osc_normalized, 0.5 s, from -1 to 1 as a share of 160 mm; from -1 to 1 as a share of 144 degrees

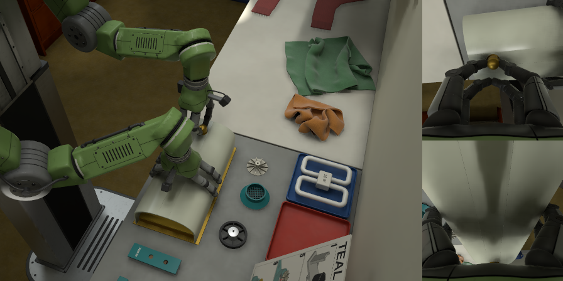R 362 32 825, 0 21 -98, -100 0 0, 126, tips 18 -85 139, 18 84 140, -18 83 141, -18 -83 140. L 342 165 887, 0 0 -100, -12 -99 0, 16, tips 18 16 147, 18 -15 146, -18 -7 142, -18 4 142. Base. Camera 613 -515 1704, -20 60 -77, 94 34 2

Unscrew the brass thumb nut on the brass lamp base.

[0.000, 0.000, 0.000, 0.000, 0.000, 0.000, -1.00, 0.000, 0.000, 0.000, 0.000, 0.000, 0.000, 0.000, 0.000, 0.000, 0.000, 0.000, 0.000, 0.041, -0.095, 0.001, 0.002, -0.001, 0.386, 0.99, -0.001, 0.029, 0.014, 0.000, -0.048, 0.031, 0.000, -0.054, 0.035, 0.000, 0.053, 0.031, 0.000, 0.000, 0.000]
